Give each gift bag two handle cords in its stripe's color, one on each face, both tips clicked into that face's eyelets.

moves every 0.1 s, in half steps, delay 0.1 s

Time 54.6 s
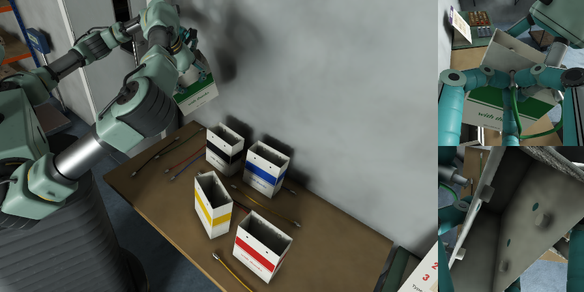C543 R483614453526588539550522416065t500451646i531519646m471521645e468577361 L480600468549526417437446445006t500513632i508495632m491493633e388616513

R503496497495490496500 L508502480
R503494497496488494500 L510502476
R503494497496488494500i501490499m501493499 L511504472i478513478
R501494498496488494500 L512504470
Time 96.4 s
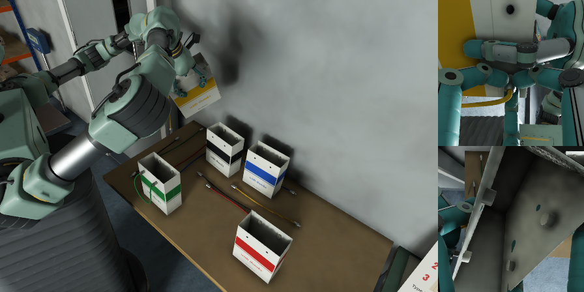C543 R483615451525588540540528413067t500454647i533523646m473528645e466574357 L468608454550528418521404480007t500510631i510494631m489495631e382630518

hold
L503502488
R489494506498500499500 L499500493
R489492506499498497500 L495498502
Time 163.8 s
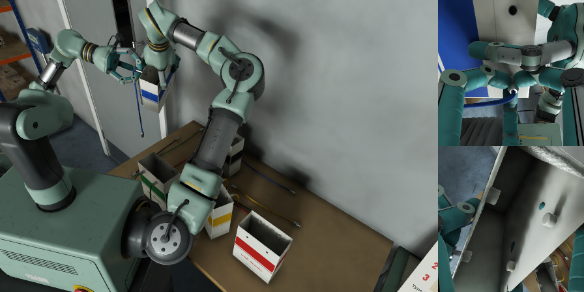C543 R458615461489589545593525473071t500455646i536525646m470528645e518576390 L446609454595524482525403504007t500512632i507495632m490493632e351643432

L494498498
Ri492491499m506487499 L499498497
Ri495493499m505488499
hold
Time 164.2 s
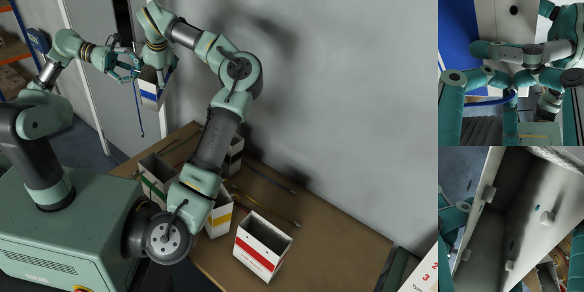C543 R458614461490589545593525473067t500453646i532522645m471526645e517575390 L444608454595524482525403504007t500512632i507495632m490493632e350643432

hold
Lt500488492i484510486m517511486
Ri497493499m503488498 Lt500496498i495503497m506503497
Lt500501500i501500500m499500500
Lt500502500i502499500m498499500
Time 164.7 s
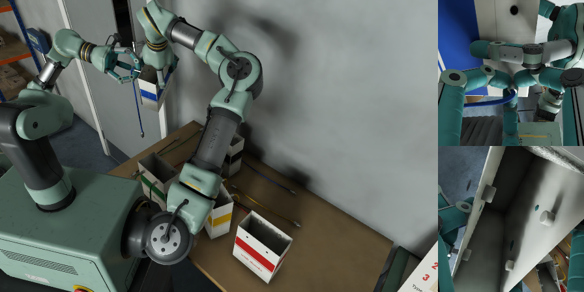C543 R458614461490589545593525472067t500453646i532522645m471526645e517575390 L444608454595524482525403504007t500513632i507495632m490493633e350643432

Lt500504500i503498500m497498500
Ri498494500m503488499 Lt500505500i505497500m496498500
Lt500514501i514492500m489494499
Ri500494500m503490499 Lt500522502i517490501m486493500
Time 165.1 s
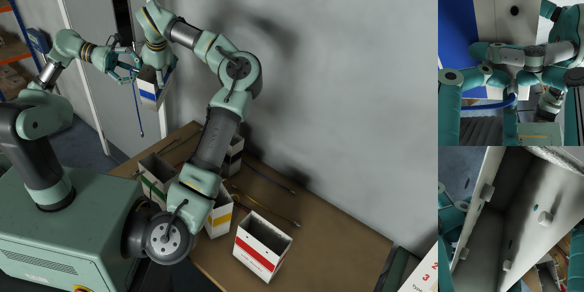C543 R457614461490589545593524472066t500452646i531520645m470524645e517575390 L445609454595524482525403504014t500516632i511494632m487491633e350643432

Lt500521501m488494500
Lt500517500
R500498496501500498500 Lt500510500
Ri501493499 Lt500505501
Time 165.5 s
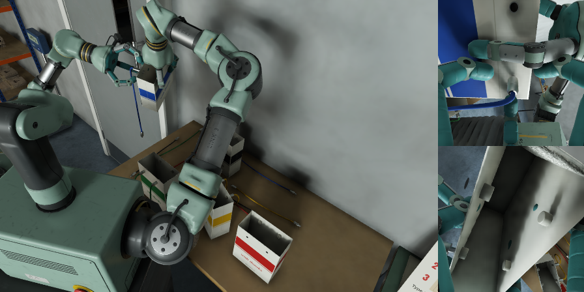C543 R458614462490589545593525471066t500452646i531520645m470523646e517575390 L444609454595524482525403504050t500538633i526484633m473484633e350644432

Lt500502502
L501496498499500502500t500499502
L499496497t500498502
L494494500500500504500t500497502
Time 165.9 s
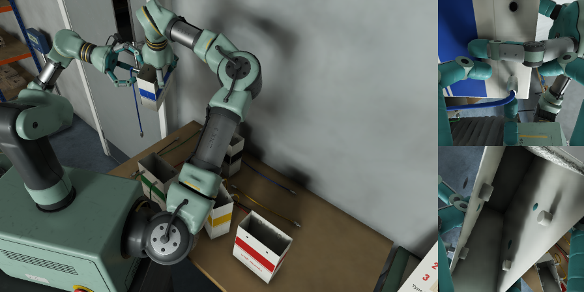C543 R458614462490589544593524471066t500451646i532519645m470523646e516575390 L444609454595524482525403504054t500540633i527484633m472484633e350644432

L485494500501502507500t500496501
L477492504501504509500t500496501
L471490503500504511500t500496500
Ri501493500m502490498 L471490503502504512500t500496499
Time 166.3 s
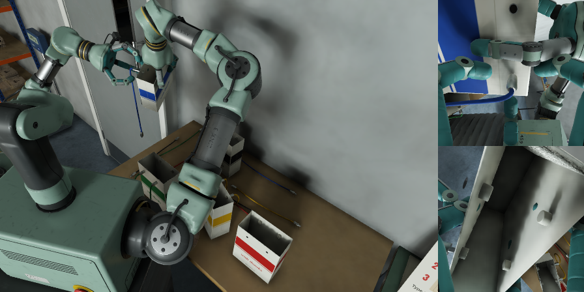C543 R457614461491589545593524471066t500451646i532519645m470523646e516575390 L442608454594527481528404503051t500536635i527484633m472484633e348641432

L471490503502504512500t500497498
L476492501501504509500t500498498
L483492500
Lt500500499
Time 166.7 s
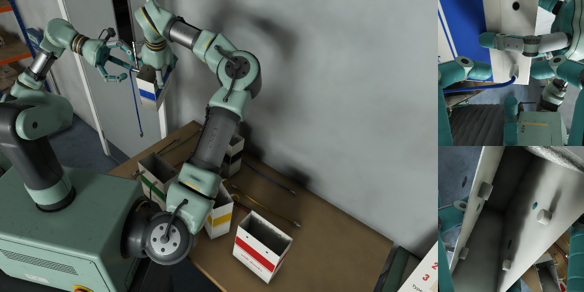C543 R457614461491589545593524472066t500451646i533518646m471523645e516575390 L437607456592533479534406501048t500532634i527484633m472484633e346636432

L499498497501500503500
L501498496
hold
hold
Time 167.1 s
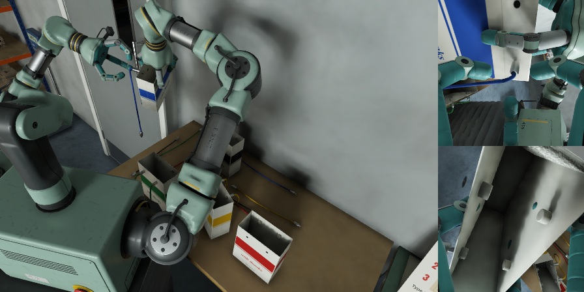C543 R457614461491589545593524472066t500451646i533518646m471523645e516575390 L435607456591534478535406501048t500532633i527484633m472484633e345635432

Lt500496500i497502500m504502500
Lt500498500i496502498m504503498
Ri501495500m501489499 Lt500492497i488507494m512507494
Lt500501500i497502499m502502499
